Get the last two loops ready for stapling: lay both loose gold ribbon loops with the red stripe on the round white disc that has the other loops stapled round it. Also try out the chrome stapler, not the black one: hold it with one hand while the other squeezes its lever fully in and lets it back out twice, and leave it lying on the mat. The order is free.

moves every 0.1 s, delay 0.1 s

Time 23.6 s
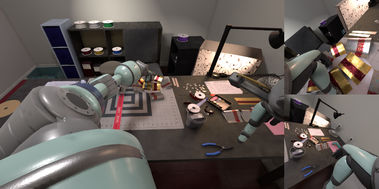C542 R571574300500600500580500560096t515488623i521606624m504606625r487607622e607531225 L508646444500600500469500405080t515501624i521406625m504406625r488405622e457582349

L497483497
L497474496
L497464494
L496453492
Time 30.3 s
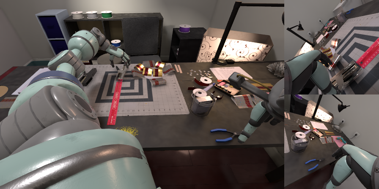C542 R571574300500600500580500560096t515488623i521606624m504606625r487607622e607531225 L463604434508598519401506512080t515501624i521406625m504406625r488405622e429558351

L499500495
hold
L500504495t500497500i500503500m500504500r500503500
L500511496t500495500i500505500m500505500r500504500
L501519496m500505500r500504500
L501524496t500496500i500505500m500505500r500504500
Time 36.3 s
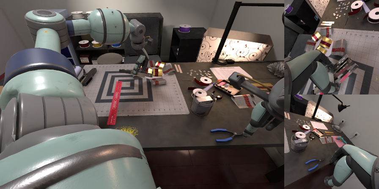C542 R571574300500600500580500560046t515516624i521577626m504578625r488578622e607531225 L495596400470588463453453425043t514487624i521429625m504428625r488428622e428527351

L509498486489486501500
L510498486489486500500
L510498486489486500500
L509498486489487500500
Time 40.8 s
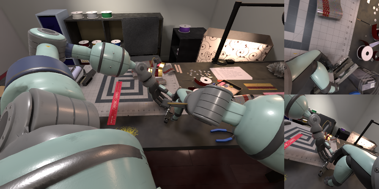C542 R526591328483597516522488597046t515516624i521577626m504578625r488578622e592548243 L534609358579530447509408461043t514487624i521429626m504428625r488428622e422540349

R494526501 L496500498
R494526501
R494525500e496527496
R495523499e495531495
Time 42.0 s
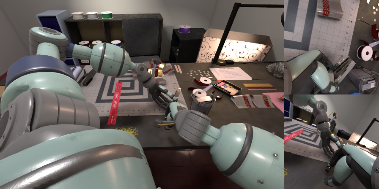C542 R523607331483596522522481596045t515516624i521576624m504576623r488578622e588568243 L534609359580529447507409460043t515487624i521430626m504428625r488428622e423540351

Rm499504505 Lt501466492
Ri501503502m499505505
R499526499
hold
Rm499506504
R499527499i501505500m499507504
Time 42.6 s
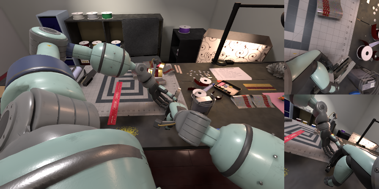C542 R523607331484596523522481596045t515516624i521576625m504576624r488578622e588568243 L534609359580529447507409460043t515487624i521429626m504428625r488428622e423539351

hold
R499528499
Ri501505501m499508505
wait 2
R499520499m499508506
R500512498i501505501m499509506
R501501499
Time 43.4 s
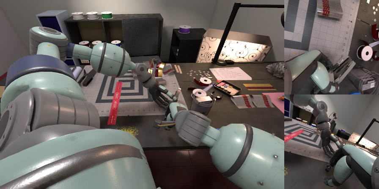C542 R523606330484596522522482596046t515516624i521577626m504577625r488578622e588568243 L534609359580530447508409460043t515487624i521429626m504428625r488428622e423539350

R502494498
R502492497i500498500
R503487499i499496499m499510504 Lt500466492
R503485500
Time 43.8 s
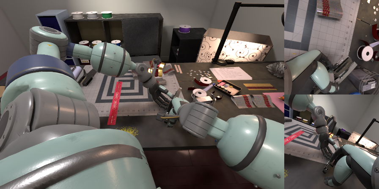C542 R524600329484597518522486597049t515516624i522580626m504580628r488578622e590562243 L534610358579530447508409460043t515487624i521429626m504429625r488428622e423539350

R502485500m500503500
R501490499m500499499
R500497499m501493497
R498508499m501493497
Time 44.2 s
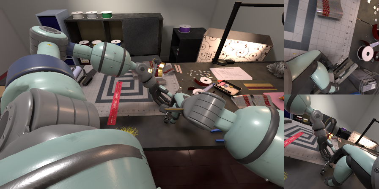C542 R525595329483597516521488597050t515516624i521577625m503584629r488578622e591558243 L534610358579531447509409460043t515487624i521429626m504429625r488428622e423539350

R496516500m501495497
R495521500
R495523500m500499499
R495523500e496518497
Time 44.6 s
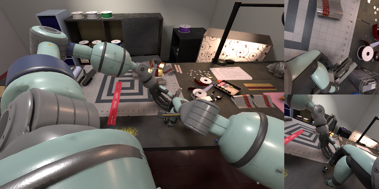C542 R524601329483597516521487597046t515516624i521577625m505577624r488578622e590561243 L534610358579531447509409460043t515487624i521429626m504429625r488428622e423539350

R496525499
R496527499i500501501
R497529499m499501503
R497531500
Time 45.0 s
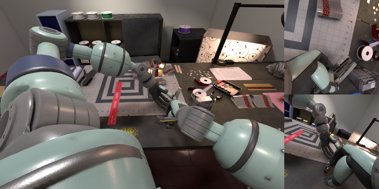C542 R523604330483596521522483596045t515516624i521576624m504576623r488578622e589565243 L534609359580530447508409460043t514487624i521430626m504428625r488428622e423539350

R497532500i501502502
Ri501503502m499502504
R498524498i501503502m499503504
R498525498
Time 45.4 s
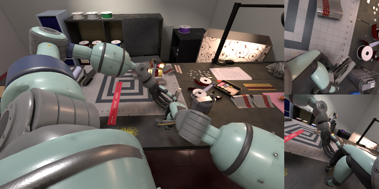C542 R523607331483596522522482596045t515516624i521576625m504576624r488578622e588567243 L534609359580530447508408460043t514487624i521430625m504428625r488428622e423539350

Ri501504502
R499526499m499504504
R499527499
Rm499504504
Ri502505501 Lt499466492m500509497r501505499
Rm499505504
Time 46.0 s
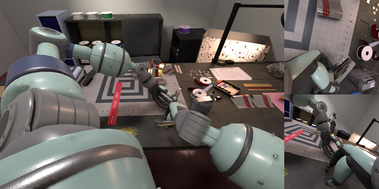C542 R523607331484596523522481596045t515516624i521576626m504576624r488578622e588568243 L534609359580529447508408460043t514487624i521430626m504428625r488428622e423540351

Ri502506501
hold
Rm498506505
R499526499i502506501
R499520499i502507501
R500512498i502507500m498506505
R501502498
R502495498i501506500m498507504
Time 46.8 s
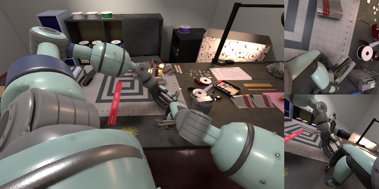C542 R523605330484596522522482596046t515516624i522577626m504577625r488578622e589566243 L534609359580530447508408461043t514487624i521429626m504428625r488428622e423539350

R502492498i499498500m498508505
R503487499i498495500m498508504
R503485499
R502485499m500502500
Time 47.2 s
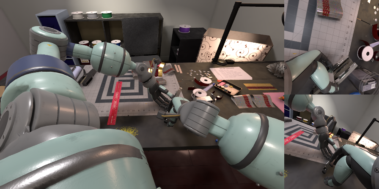C542 R525599329483597517522486597049t515516624i522580626m502582629r488578622e590561243 L534609358579530447509408461043t514487624i521429625m504429625r488428622e423539350

R501490499m501499499
Rm502495497
Rm502494497
hold
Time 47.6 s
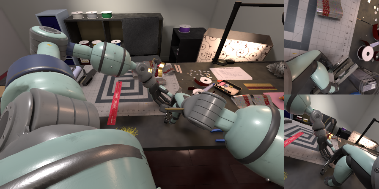C542 R525595328483597516521488597048t515516624i521578626m503581628r488578622e591558243 L534610358579531447509409461043t514487624i521429625m504429625r488428622e423539350

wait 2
R499500500
Lt501466491r500504500
R498501500
hold
R499500500
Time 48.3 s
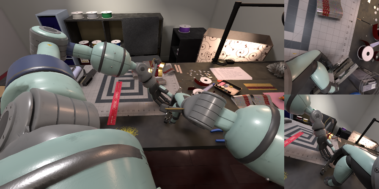C542 R525595329483597516521488597046t515516624i521578626m504577626r488578622e591558243 L534610358579531447509409460043t514487624i521429625m504429625r488428622e423539350

hold
R501496498
R503489494e509486495
R508480488500501500500e513478492 Lt500466492r500505499
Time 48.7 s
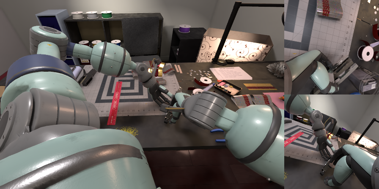C542 R526594328483597516521488597046t515516624i521578626m504577626r488578622e591557243 L534610358579531447509409460043t514487624i521429625m504429625r488428622e423539350

R512472481499503499500
R516470474497506498500 L496495498
R518471468494510496500 L495486499
R519475465493513495500 L493478503500504500500
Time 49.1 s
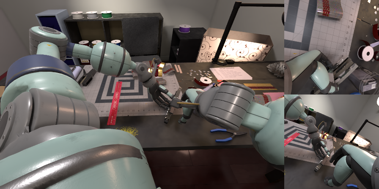C542 R532583319486598514528490596046t515516624i521578626m504577626r488578622e596547239 L534609358579531447509409461043t513487624i521429625m504428625r488428622e423539349

R518478463492514494500 L489476509501510502500
R518481465492515494500 L486480514501514503500
R516483468492514495500 L485484517501516504500t503466492
R513486474493511496500 L484487518502517504500
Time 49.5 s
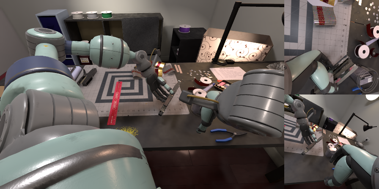C542 R541574304496600506546496588046t515516624i521578626m504577626r488578622e600536236 L530601363569534437506409458043t512487624i521429625m504428625r488427622e421540349

R509490481495508497500e504480491 L484489517503517504500
R504494488497505498500e503481492 L484490517503517505500
L484491517504516505500
L485491516504516505500t504466492
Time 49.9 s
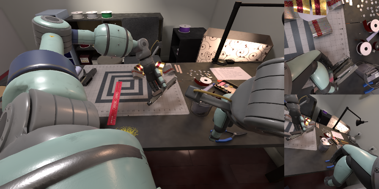C542 R545571297500600500555500583046t515516624i521578626m504577626r488578622e601527233 L523598371549541423502412453043t512487624i521429625m504428625r488427622e428532352

L484492515505516505500
L485493515506515505500
R499499499 L485495515507514505500
L485495515507514505500
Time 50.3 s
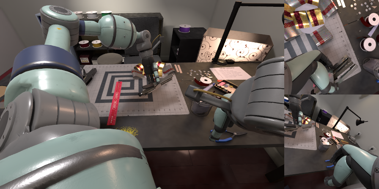C542 R545571297500600500555500583046t515516624i521578626m504577626r488578622e600526233 L517596378527550418496415447043t513487624i521429625m504428625r488427622e435527354

L485495514508514505500
L486496514509514505500
L486497513510514505500
L486497512510513504500
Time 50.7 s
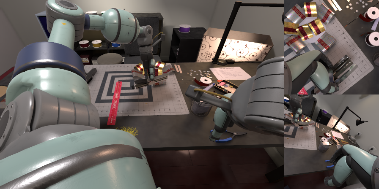C542 R545571297500600500555500583046t515516624i521578626m504577626r488578622e601526233 L511596384506562421490422438043t513487624i521429625m504428625r488427622e440523355

L485496512510513503500t504466492
L485496512510514503500
L486496512510514502500
L486496512511513501500
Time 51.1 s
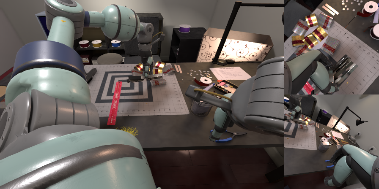C542 R545571297500600500555500583046t515516624i521578626m504577626r488578622e601526233 L505596391488572432480431430043t514487624i521429625m504428625r488428622e440521354

L485497512511513501500
L485497511511513500500
L485497511511514500500
L484497511511514499500
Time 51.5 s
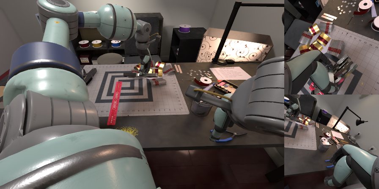C542 R545571297500600500555500583046t515516624i521578626m504577626r488578622e601526233 L499596397476582448466443425043t514487624i521429625m504428625r488428622e436522353

L484496510511514498500e493508499
L484496510511514498500e491510498
L483497510510514497500e491512498
L483497510509514496500
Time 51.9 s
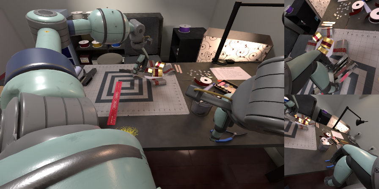C542 R545571297500600500555500583046t515516624i521578626m504577626r488578622e601526233 L493596403470590469448457426043t514487624i521429625m504428625r488428622e428528351

L482497510509515496500
L483497510510515496500
L483498510509515495500
L483498510508516495500
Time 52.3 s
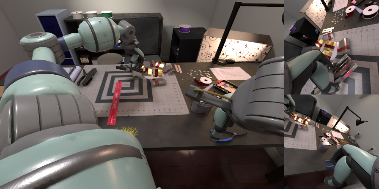C542 R545571297500600500555500583046t515516624i521578626m504577626r488578622e601526233 L487596410471595489431471434043t515487624i521429625m504428625r488428622e419542347

L484499510508516494500
L484500511507516494500
L484501512506517494500
L484502512506518494500
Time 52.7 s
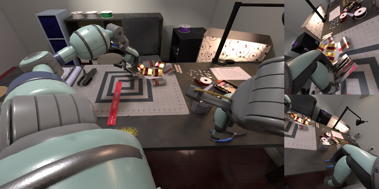C542 R545571297500600500555500583046t515516624i521578626m504577626r488578622e601526233 L480596417479598505415484449043t515487624i521429625m504429625r488428622e414555342

L484505512505518494500
L483507512504518494500
L483509512503518495500
L484509511503517496500
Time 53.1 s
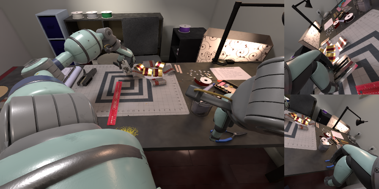C542 R545571297500600500555500583046t515516624i521578626m504577626r488578622e601526233 L474600423490598515404495473043t515487624i521429625m504429625r488428622e413560340

L486507509502515496500
L487507506502513497500
L486506505502511498500t501466492i500519495r500506498
L487507504501510498500e518491514
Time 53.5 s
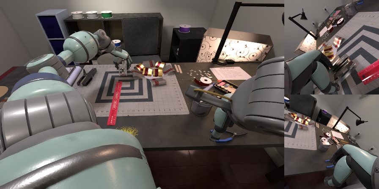C542 R545571297500600500555500583046t515516624i521578626m504577626r488578622e601526233 L468605429499598519400501493043t515487624i521429625m504429625r488429622e417558343

L489506504501509498500
L490506504501509498500
L494511501501509498500
L497519499500507498500
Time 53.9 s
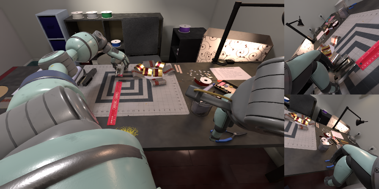C542 R545571297500600500555500583046t515516624i521578626m504577626r488578622e601526233 L464608434505598520400504507043t515487624i522429626m504429625r487429622e424557348

L499523497500504499500
L501518496
L500510496
L499503495
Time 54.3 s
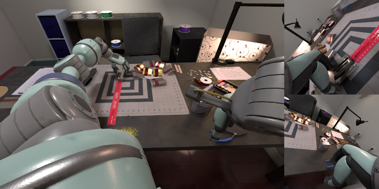C542 R545571297500600500555500583046t515516624i521578626m504577626r488578622e601526233 L463617434507598519401505512043t515487624i522429626m504429625r487429622e432562350

hold
Lt500466492r501505499
hold
L499501496500500499500t500479497i499512497m500505498r500503499
Lt500496500i500502500m500501500r500501500
